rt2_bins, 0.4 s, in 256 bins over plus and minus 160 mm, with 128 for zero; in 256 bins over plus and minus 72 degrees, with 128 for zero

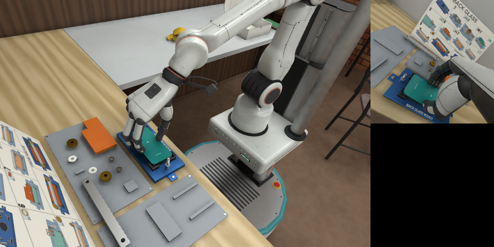R 528 -41 51, 1 0 -100, 100 -2 1, 47, tips 21 33 176, 33 100 178, 9 103 178, -14 60 82, -31 59 74. Base. Camera 837 396 616, -53 -52 -67, -77 63 12

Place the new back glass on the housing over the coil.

0 128 128 122 128 128 128 195 129 132 127 128 126 127 128 126 128 127 129 127 128 129 127 128 128 128
